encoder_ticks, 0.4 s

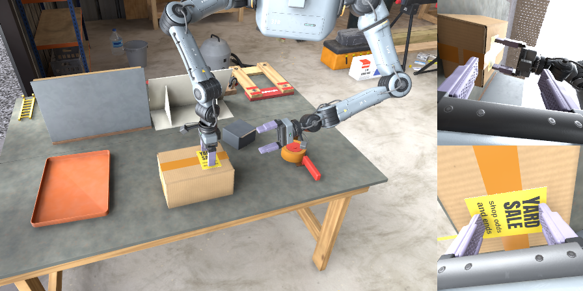R joints 87 31 -127 85 -52 1 22, 498 -240 150, 0 0 -100, -84 -54 0, 84. L joints 20 36 -71 100 8 1 -57, 437 -45 220, 53 -83 -18, 10 -15 98, 94. Torso joints 583. Base. Camera 1478 48 999, -76 -19 -62, -25 97 1
3040,2405,607,3013,1458,2057,2299,84,2276,2457,1237,3191,2136,2062,1398,94,583,0,0,2048

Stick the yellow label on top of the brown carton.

3027,2400,606,3001,1467,2055,2294,84,2276,2458,1237,3192,2136,2062,1398,94,582,0,0,2048
